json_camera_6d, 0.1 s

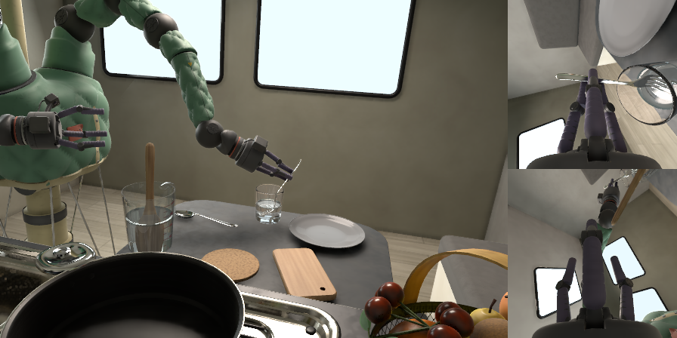R -351 -91 887, 96 -4 28, -7 92 38, 72. L 94 17 1076, 87 46 16, -40 87 -28, 16. Camera 472, 5 -95 -30
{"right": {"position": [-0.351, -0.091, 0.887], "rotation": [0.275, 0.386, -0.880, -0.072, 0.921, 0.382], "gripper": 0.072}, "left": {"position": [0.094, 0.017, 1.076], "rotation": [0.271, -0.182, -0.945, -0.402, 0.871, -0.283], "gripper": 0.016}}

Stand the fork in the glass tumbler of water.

{"right": {"position": [-0.351, -0.091, 0.887], "rotation": [0.275, 0.386, -0.880, -0.072, 0.921, 0.382], "gripper": 0.072}, "left": {"position": [0.094, 0.017, 1.076], "rotation": [0.271, -0.182, -0.945, -0.402, 0.871, -0.283], "gripper": 0.000}}
